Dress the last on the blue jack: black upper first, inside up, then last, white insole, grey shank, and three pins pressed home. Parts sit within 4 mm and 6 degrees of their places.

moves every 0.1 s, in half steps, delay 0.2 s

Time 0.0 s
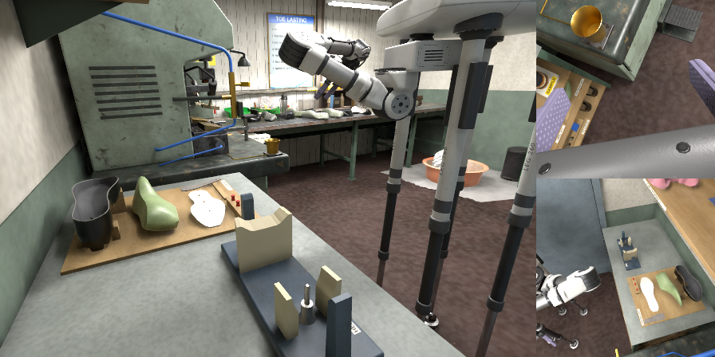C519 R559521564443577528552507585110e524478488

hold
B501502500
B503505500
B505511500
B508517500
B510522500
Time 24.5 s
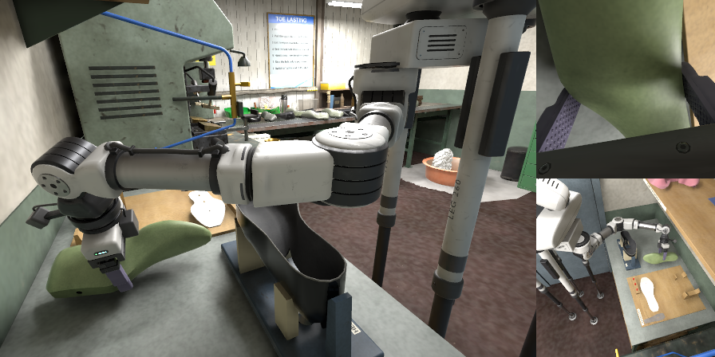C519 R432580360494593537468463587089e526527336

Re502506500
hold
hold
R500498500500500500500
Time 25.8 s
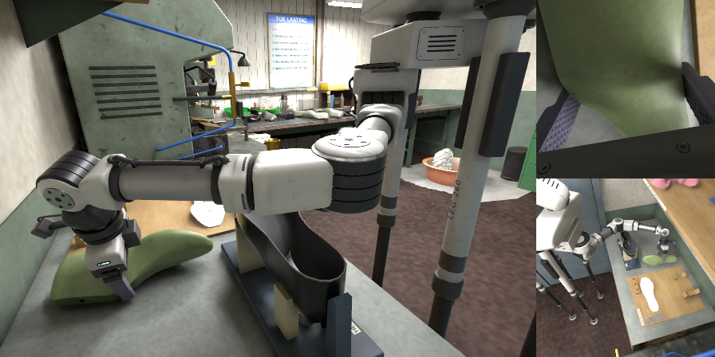C519 R432583360494593537469463588089e526529336

hold
hold
hold
hold
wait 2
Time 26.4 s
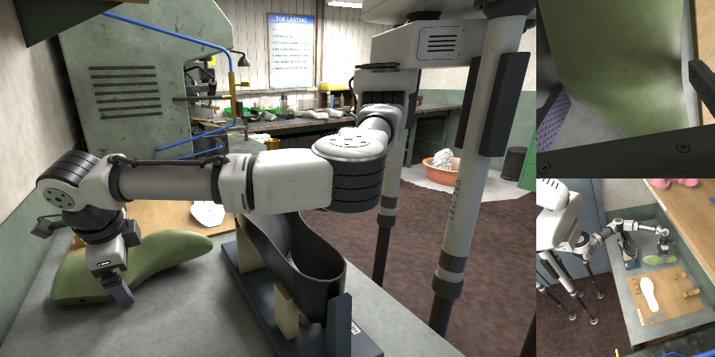C519 R432583360494593537469463588110e526529336

R502484492
R504466482
R504450476
R504440476498500500462e499468498
R503432480489502495500e492448500
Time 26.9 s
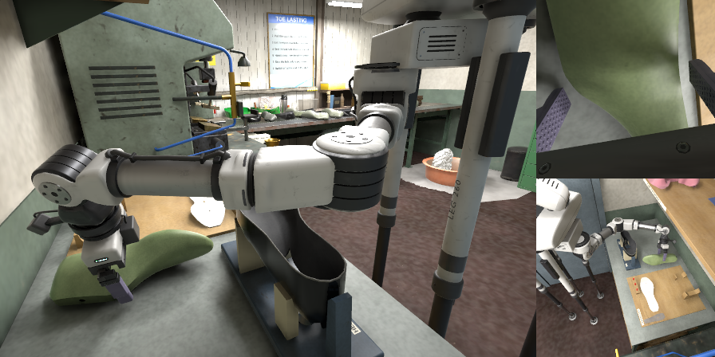C519 R433579358494593537469463588110e526527336

R503428488477504492500e484432508
R497432512460506488500e464422522
R492442535446508483500e451412540
R488462551440508484500
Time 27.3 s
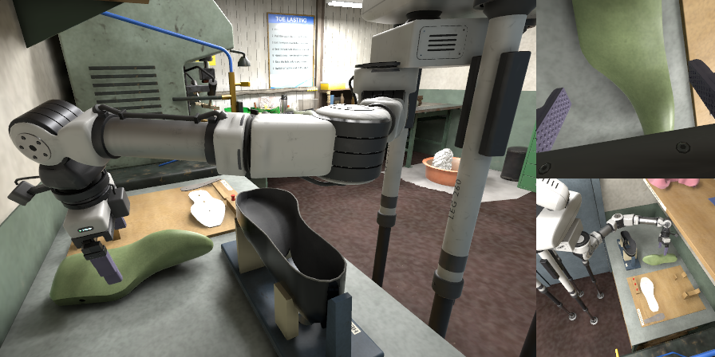C519 R433565354497596529469471591102e525517337

R488482557438508483500
R487496556436510485500
R485504554436510485500e422462584
R487512554435510487500
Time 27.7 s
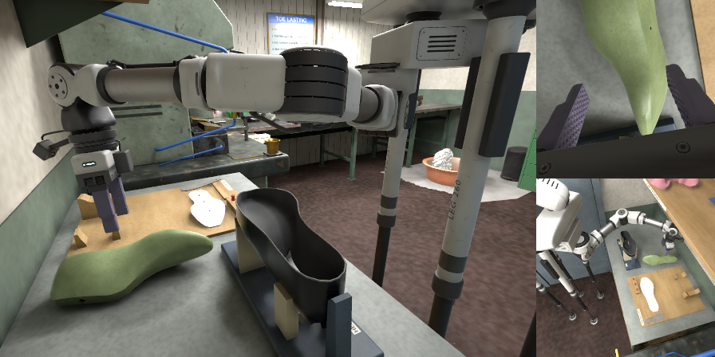C519 R432557364510599487474515595072e512501347

R487520553437510489500
R488532551439510490500e428504602
R488542542441508490500e435510608
R490548524448508494500e446532588
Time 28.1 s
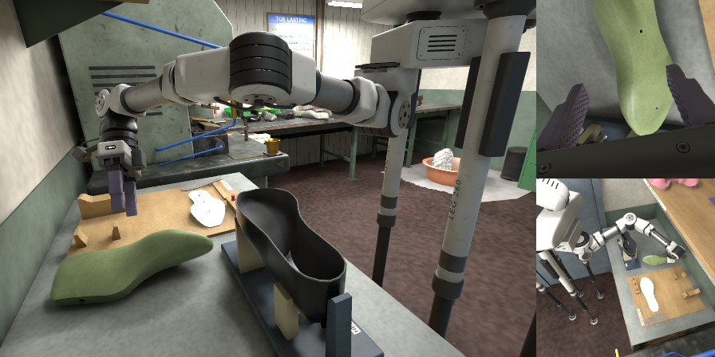C519 R429559375516580442484560578072e496496366

R496554507458508496500e463544559
R501548488472504497500
R503532480484502498500
R504516484
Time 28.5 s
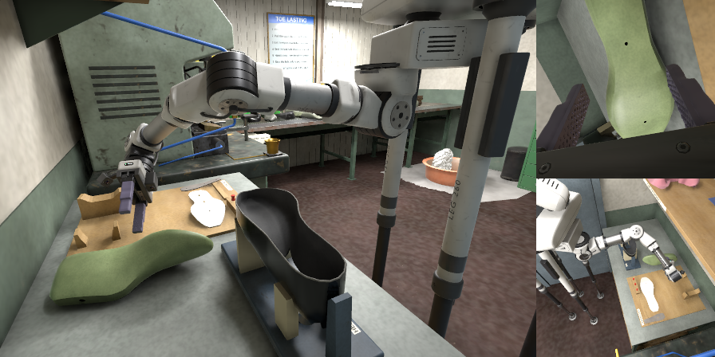C519 R427570381516551415492586550072e484502384

hold
hold
R500502500500500500500
R501502496
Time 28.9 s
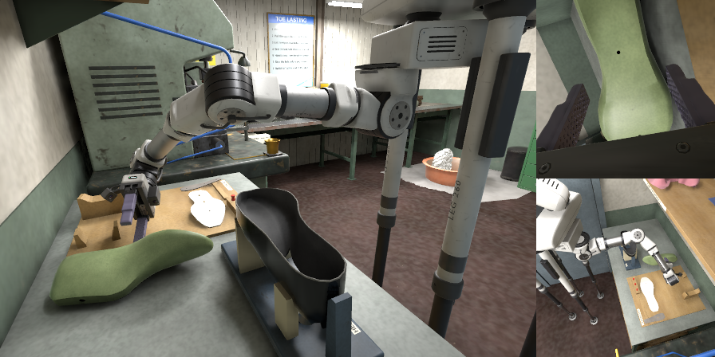C519 R427574378516544412493590544072e483506385

R502512482
R505522468
R507526461
R507520463500502500500
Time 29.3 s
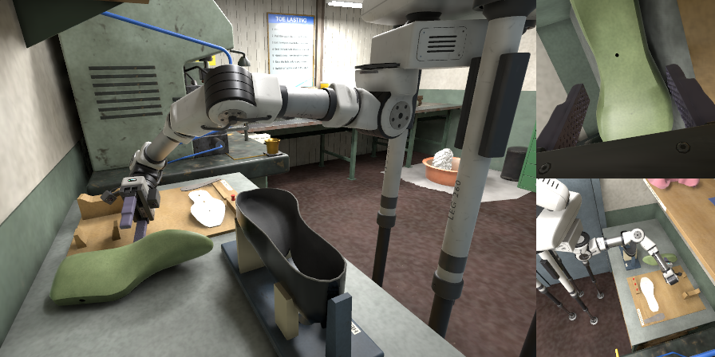C519 R428576375516544412493590544072e483506384

R505514468
R504508474
R503504480
R504504484
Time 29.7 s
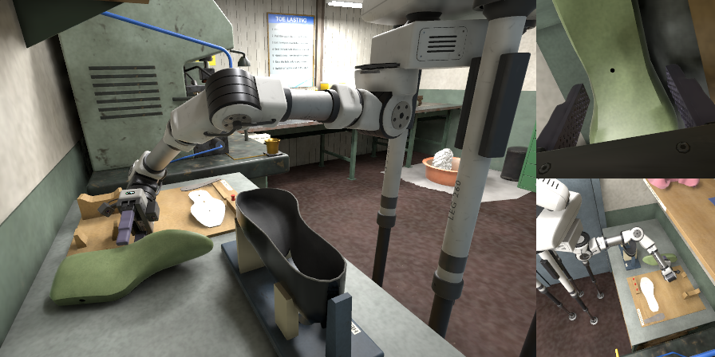C519 R429580368515544412493590544072e485508380

R504504484
R504504484
R501504486
hold
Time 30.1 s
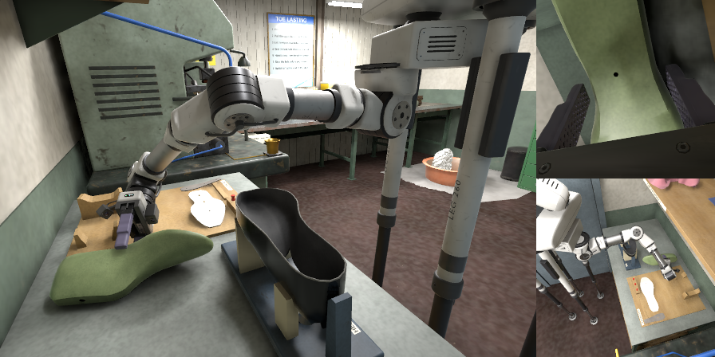C519 R429580366515545412493589544071e486507378

hold
hold
R502504492498498500460
R502504492498498500460
R502504492498500500460
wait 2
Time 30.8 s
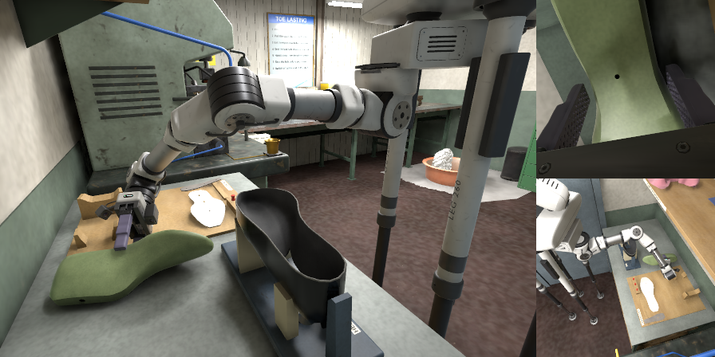C519 R430580365515545412493589545071e487507377

R499502498498498500490
R500502500498500500490
R500502500500500500490
hold
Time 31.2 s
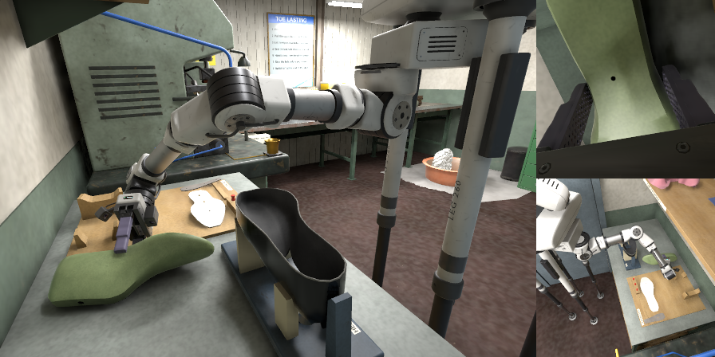C519 R430580364515544412493590544066e487508377

hold
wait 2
R500484500
R500466500
R500446498500498500500
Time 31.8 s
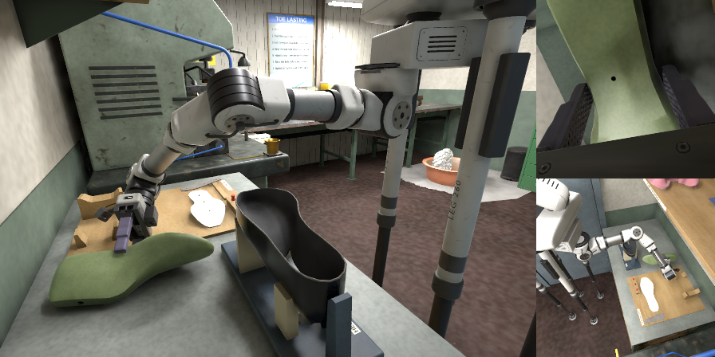C519 R430580364515544411493590543065e486508377

R504438501500494500500
R507446496506486501500e510470494
R513458487512478503500e508476492
R520464478514472503500
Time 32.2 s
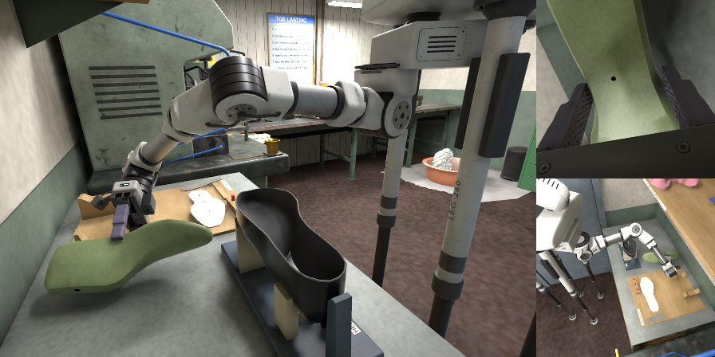C519 R430572364517546413492589545065e488502375

R525464473516470504500
R530466470517470506500
R532468471517468508500
R532470471515468508500
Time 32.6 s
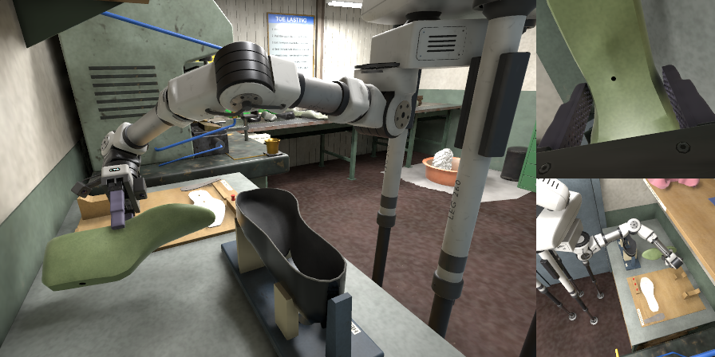C519 R434564360531556423480583553065e492498371

R532472471515468508500
R531472472514470510500e528484470
R533472475514470511500e532482469
R533472475512468511500e534484469
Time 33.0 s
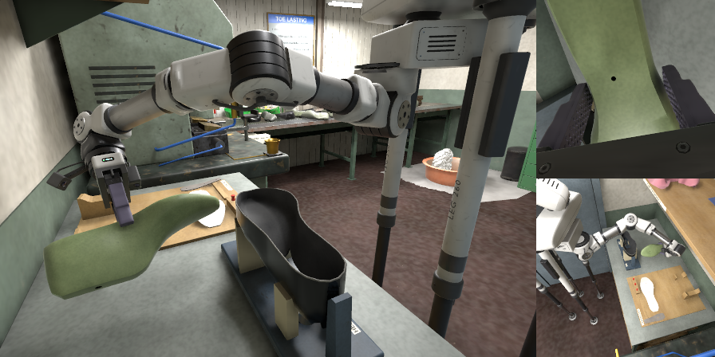C519 R441558353544568441461573556065e498496363

R533472475512468511500e537486468
R535472475511468513500e543484465
R537472476511470513500e547484466
R537470476511470515500e549482466
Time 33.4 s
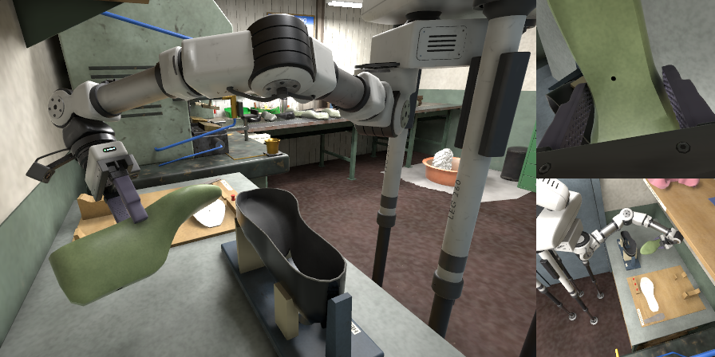C519 R448553348549578460442563551065e506492355

R536468478509468514500e553482467
R538468478509468514500e557482468
R540470479508470516500e563480470
R542470479506470516500e568478473
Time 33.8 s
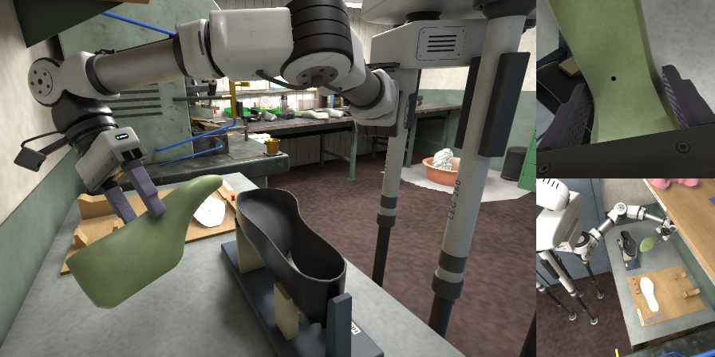C519 R455547343546586478424551540065e518489347

R543468482506468516500e570478475
R547466484504468517500e575476477
R549466485504470517500e581478480
R553466486502470517500e586496475
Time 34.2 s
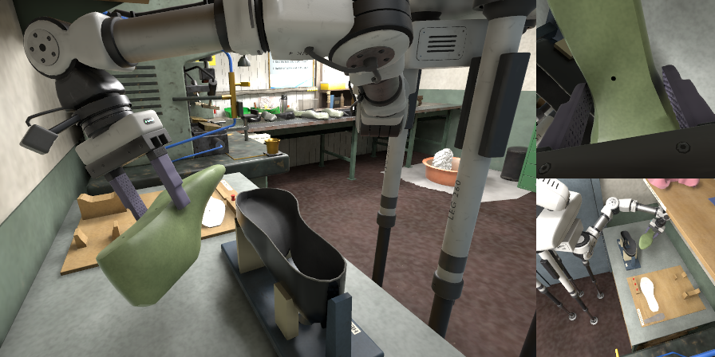C519 R465542339538592493410538523065e532484341

R556466489502468517500e589518470
R559464494502468519500e595520473
R564464499500468518500e599516482
R570464507498468518500e603510492
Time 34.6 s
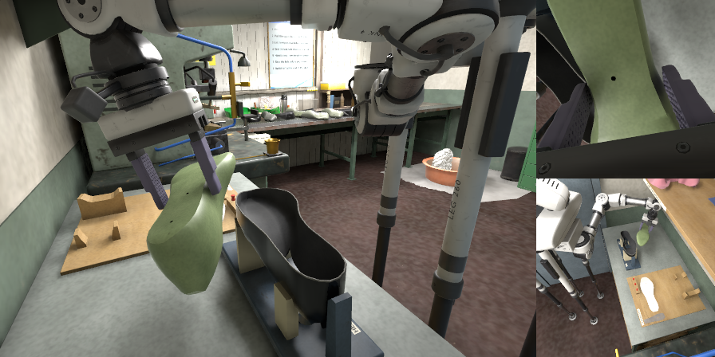C519 R476535336524597502403524501065e551483335

R577466514498470518500e607510499
R579472523498472516500e609504508
R577480529497474514500e605498517
R564496532497480512500e588500521
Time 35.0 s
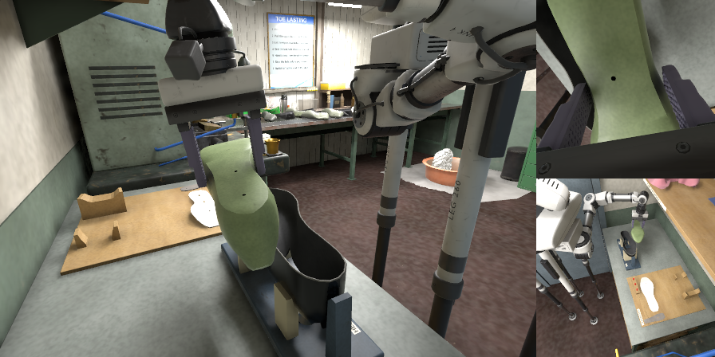C519 R491528337509599504403510477065e574486333

R548512532498486508500e568508516
R526524521499492504500e539512507
R510526509500496502500e518512500
R502518500e506506499
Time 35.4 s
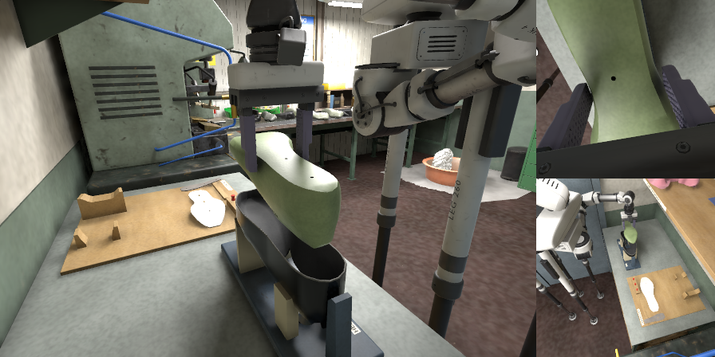C519 R505528344499600502408500462065e594487337

hold
hold
R500494502
R500496502
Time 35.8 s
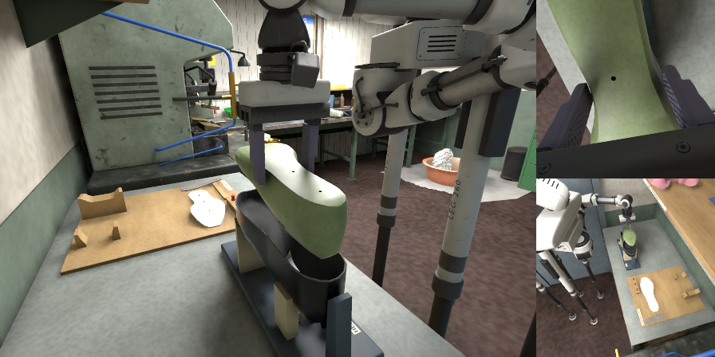C519 R506533344498600502408499460065e596489337

R500506502500498500500
R499516504
R499524504498498500500
R500528502
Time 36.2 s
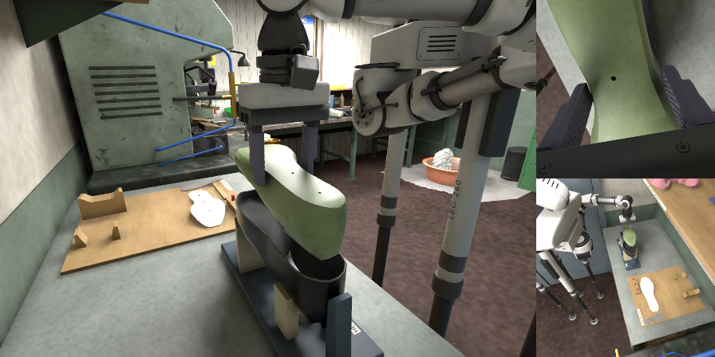C519 R506534345498600502409499459065e596489337

R500528500
R500528500e503512497
R500530500e505510497
R502530500e503512497
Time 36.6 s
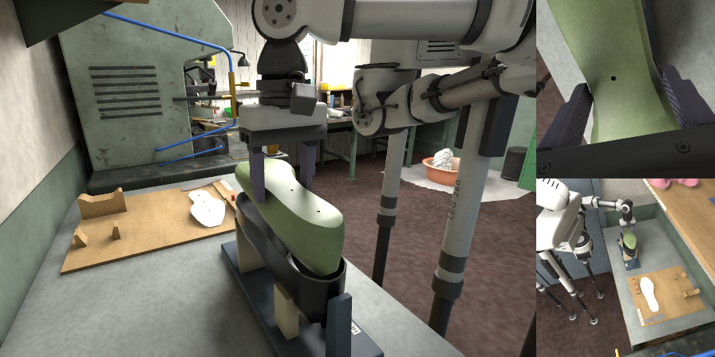C519 R506541345498600501409499459065e596492335

R502528500e503512497
R502524500e502508499
R500518502
R500514502
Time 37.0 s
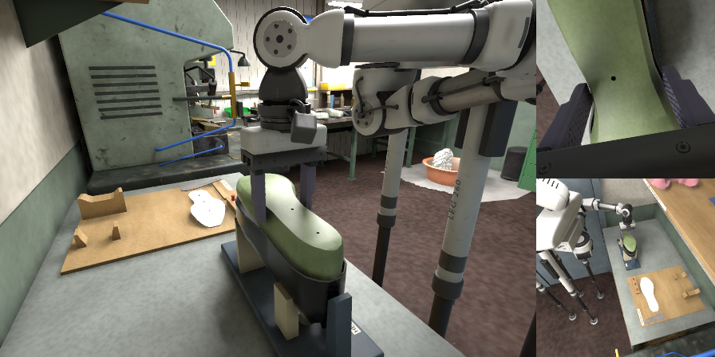C519 R506548345498600501409499459065e596495335

R500512500
R500508500
R500502500
hold
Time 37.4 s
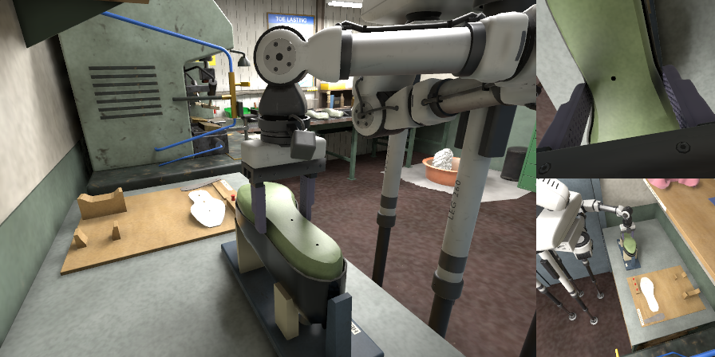C519 R506552345498600501409499459065e596496334

hold
R502500500500500500513
hold
hold
R500498500
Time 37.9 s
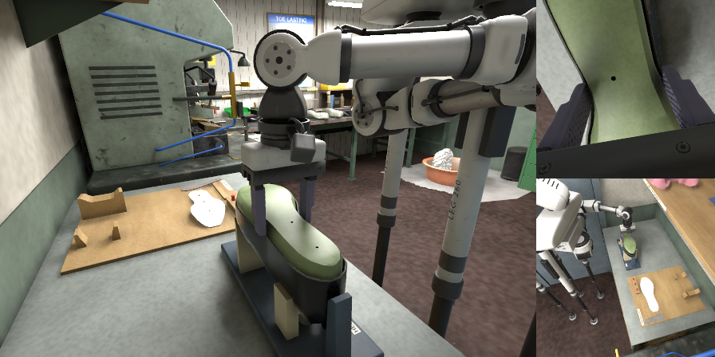C519 R506553345498600501409499459065e596497334

hold
hold
hold
hold
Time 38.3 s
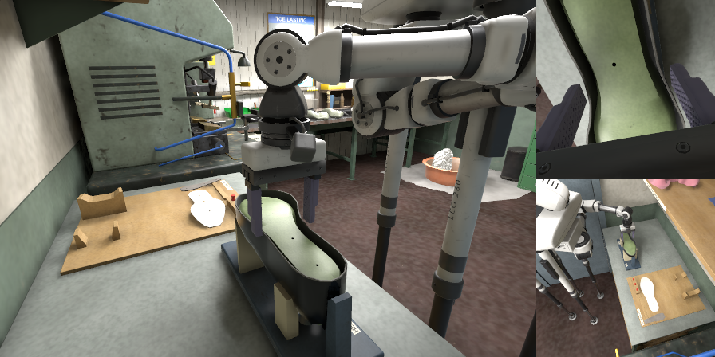C519 R506553345498600501409499459078e596497334

R500476500
R498454508502500500500
R484452533503500503500e483474502
R467468562505500503500e466474496
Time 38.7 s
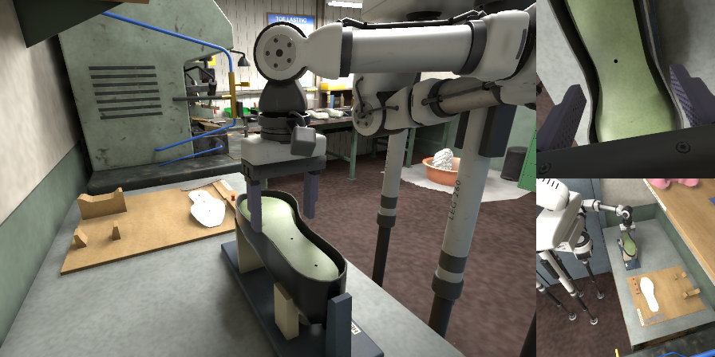C519 R506549345498600501409499459078e596496334

R454486582507502504500e449484490
R447500592511502507500e439494488
R446510596513500507500e435500487
R446514596513500507500e431504488
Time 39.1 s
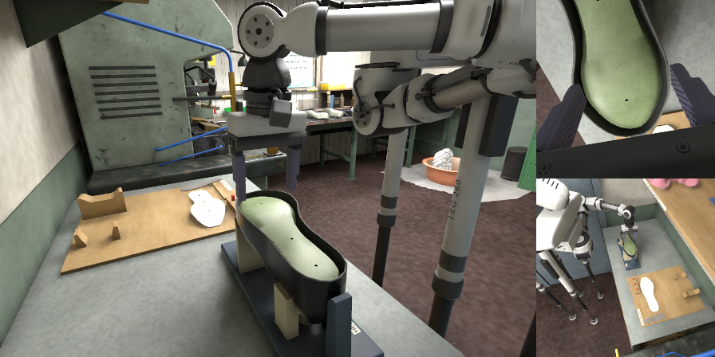C519 R498544359496600506409498459078e589492333

R448518597513502507500e429508489
R449520595515502508500e428510491
R447522594515500508500e426512493
R449526595515500508500e423514496
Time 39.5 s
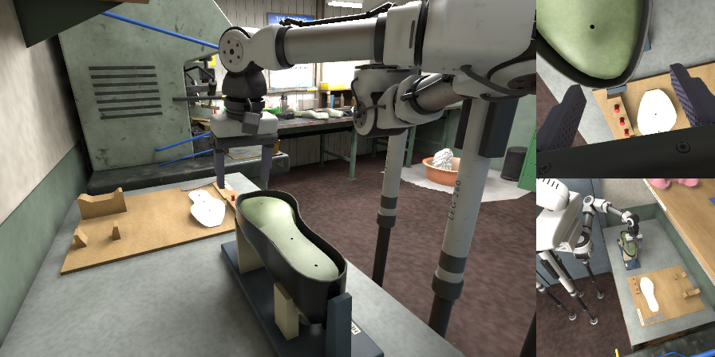C519 R487547380491598515408497460078e575492331

R449528595514502510500e422518500
R449528593516502510500e421520506
R449530593515500508500e421522506
R447530592515500508500e415524513
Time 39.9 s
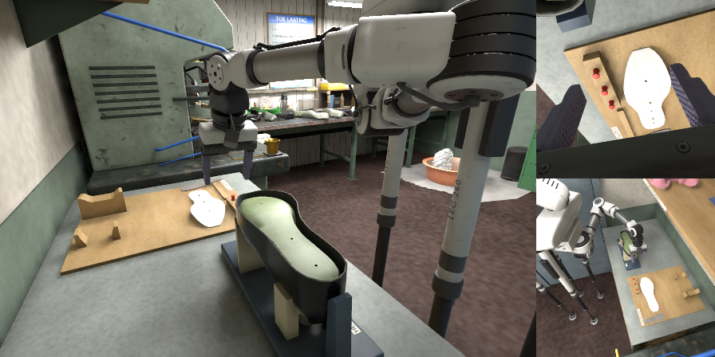C519 R476553400485596525408496460078e557495330

R448534590514500510500e418524517
R450536589512500509500e419524522
R450538589513500507500e417526528
R453540585511502507500e418526534
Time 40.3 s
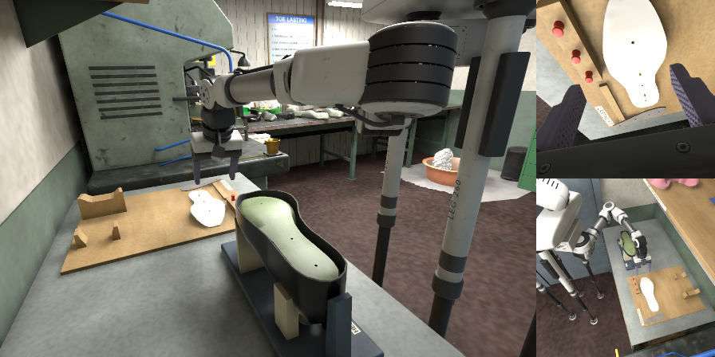C519 R465560420480592535409496460078e539499333

R458542574509502506500e429526532
R465542562507500506500
R473538543
R483534529
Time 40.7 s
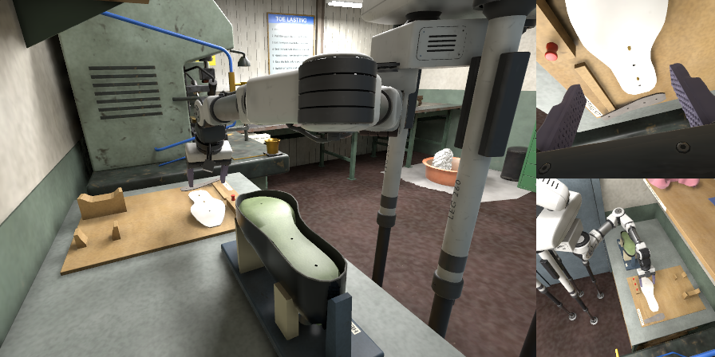C519 R455568438477588542408495461078e522504340

R490520514502500500500
hold
R500500498
hold
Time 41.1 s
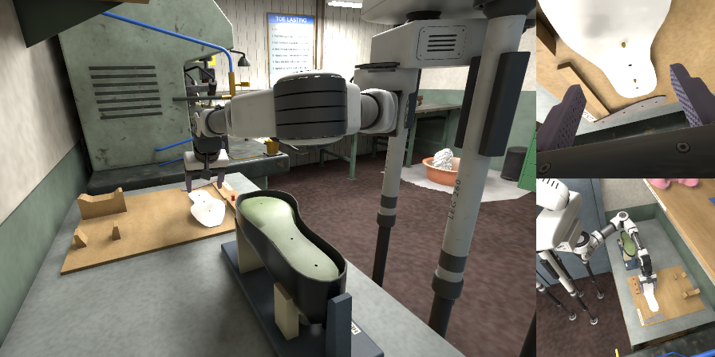C519 R452574443476587543408495460078e514509343

R500504500
R498520508501500496500
R494538517502498492500
R491546520e476524515
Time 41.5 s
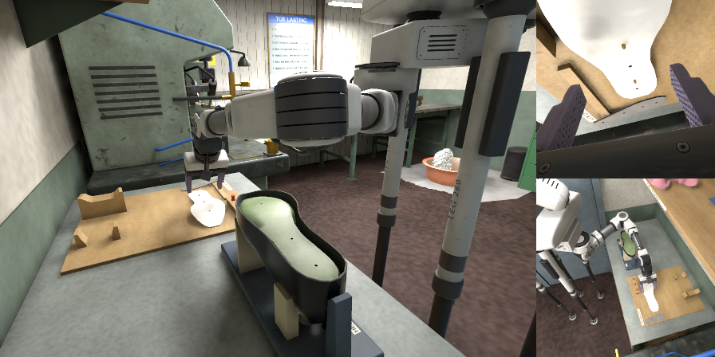C519 R452575443477587543408495460078e515509343

R489544520500500498500e475518519
R491536519e480516516
R495526513e485514513
R498514508e492508506
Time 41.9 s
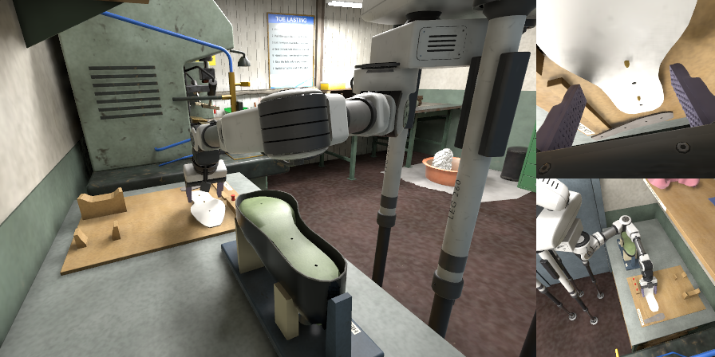C519 R450584448480587544408499460078e510514347

Re498500501
hold
R498500500500500500460
R498500500500500500460
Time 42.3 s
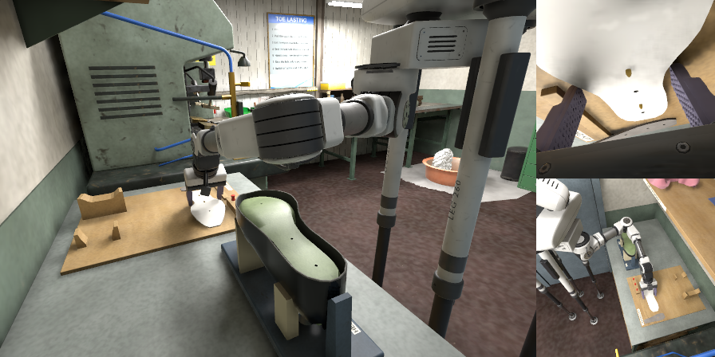C519 R450586449479587544408499460078e508516348

R500500500500500500460
hold
R500500500500500500460
R500500500500500500490
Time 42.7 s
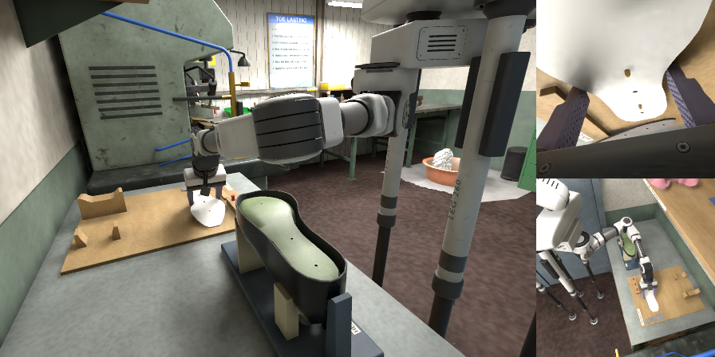C519 R449587449480587544408499460066e508516348

R500500500500500500490
R500500500500500500490
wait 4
R500480500
R500460498500498500500
R506442485500486500500e519460488
R511432470500470500500e533444481
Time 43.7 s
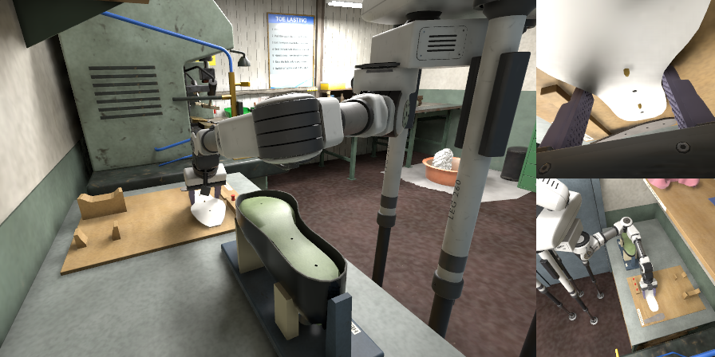C519 R449585449479587544408499460064e508515348

R521428447500454500500e554434472
R529432431500444500500e572432464
R533440423500440500500e578434467
R533448423500438498500e573442476
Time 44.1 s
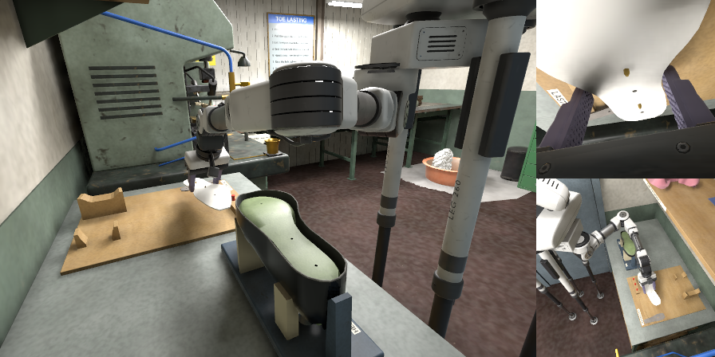C519 R452571443471587539419499442064e515504344

R532456427500436498500e565468476
R532460427500434500500e557490479
R532464427500434500500e551482485
R531466429500436498500e542488487
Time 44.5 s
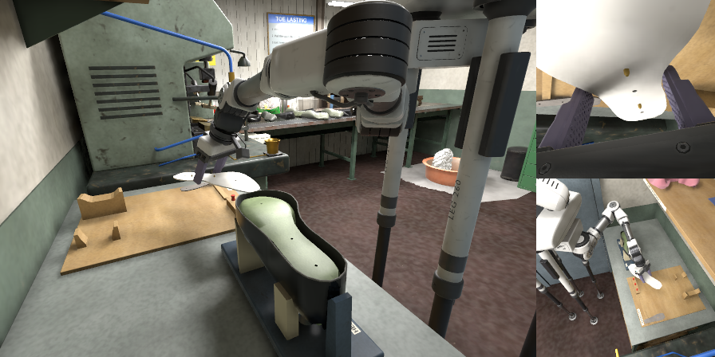C519 R459560426457588522453499412064e531493338

R533468432500436498500e534500488
R532472434500436498500e530488495
R533474432500436500500e526492496
R535474432500434500500e520502493
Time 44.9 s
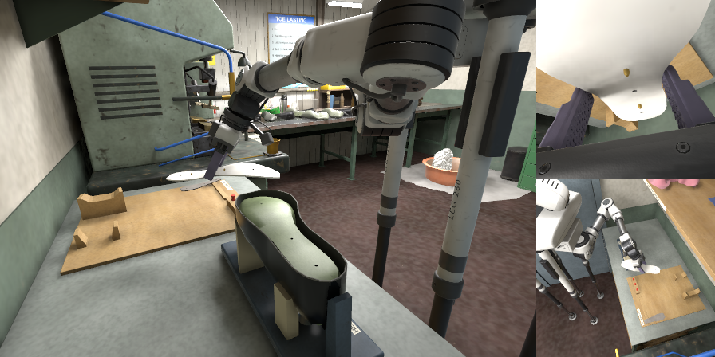C519 R467552411452588499500499400064e541492334

R537476433500434498500
R537478433500436498500
R538478435500436498500
R539478433500436498500e536466504
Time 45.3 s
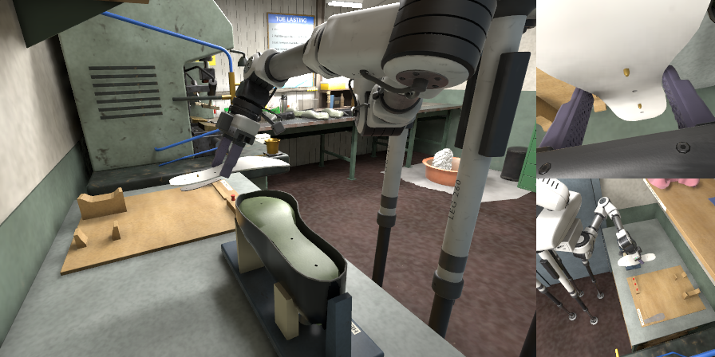C519 R474547396458588477547500412064e547490333

R541478432500436500500e539468507
R543480432500436500500e534494496
R543482430502436499500e527516490
R544482426502436499500e537508492
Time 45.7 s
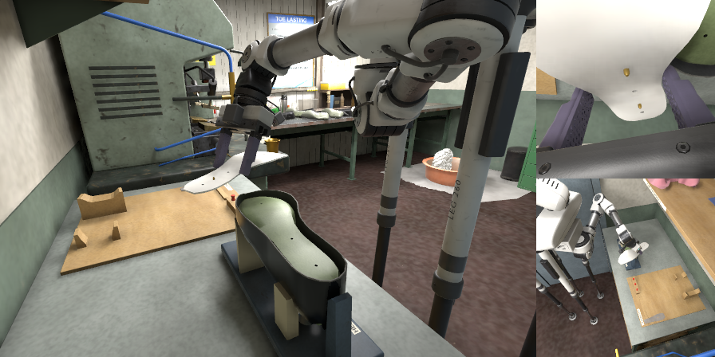C519 R483542382473588461582500443064e555483335

R549484423500436500500
R553486422498436500500
R555492416500438500500
R553500416500442500500e561498504
